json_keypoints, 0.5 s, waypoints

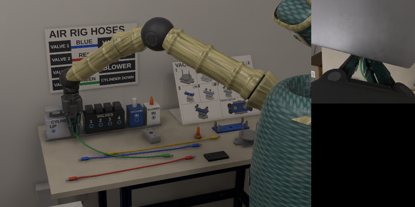R 929 -467 911, -1 1 -100, -86 -50 1, 12. Camera 244 1122 1745, 19 -90 -39, -98 -21 0
{"arm": {"points": [930.6, -467.8, 1031.3, 943.0, -458.6, 911.2, 915.1, -474.9, 911.4]}}

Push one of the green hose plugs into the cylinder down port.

{"arm": {"points": [934.4, -475.5, 1031.9, 942.6, -470.6, 911.8, 925.3, -480.6, 911.9]}}
